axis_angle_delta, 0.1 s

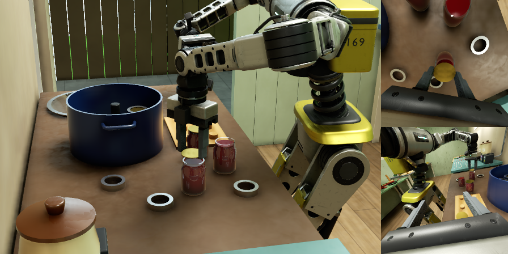R 270 -262 192, -33 93 -17, 94 34 0, 88. L 349 257 110, 0 0 -100, -74 67 0, 51. Base. Camera 413 1402 637, -5 -92 -38, -100 5 0

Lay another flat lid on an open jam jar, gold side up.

right position: 0.0 0.0 0.0
left position: -0.3 -0.3 -1.4; gripper: 4.6
base: 0.0 0.0 0.0
